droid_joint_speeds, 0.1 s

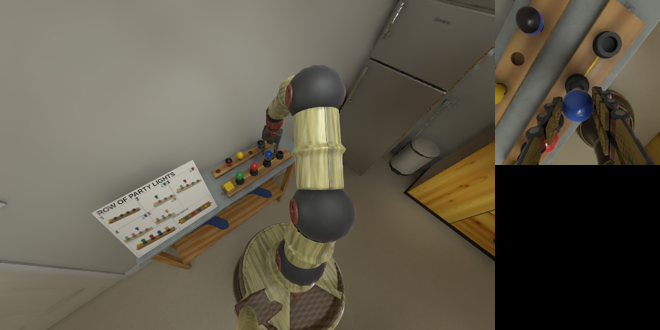R joints 24 15 34 91 1 40 -161, 538 -222 138, 0 1 -100, -69 -73 0, 42. Torso joints 263. Camera 41 157 923, 50 -25 -83, -44 -90 0

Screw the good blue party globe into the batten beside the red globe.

[-0.01, 0.09, 0.04, -0.04, 0.00, -0.10, 0.00, 0.71, 0.000]
